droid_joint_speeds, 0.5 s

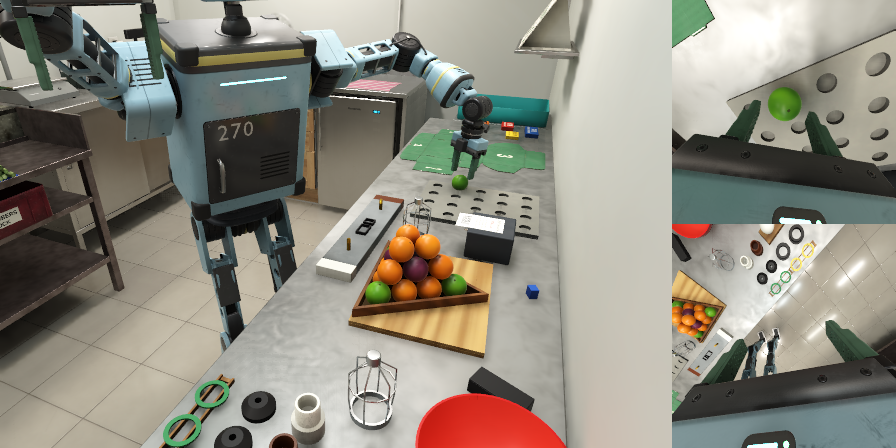R joints -38 147 74 47 109 -113 14, 529 -373 517, 9 0 -100, 0 -100 0, 110. L joints 62 103 -79 93 100 -67 75, 233 656 74, -7 -4 -100, 100 -5 -7, 63. Torso joints 503. Base. Camera 1134 -448 608, -73 49 -47, 56 83 0

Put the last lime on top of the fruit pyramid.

[0.00, 0.00, 0.00, 0.00, 0.00, 0.00, 0.00, 0.00, -0.08, -0.09, -0.11, -0.06, -0.02, 0.20, 0.02, 0.50, 0.000, 0.000, 0.000, 0.000]
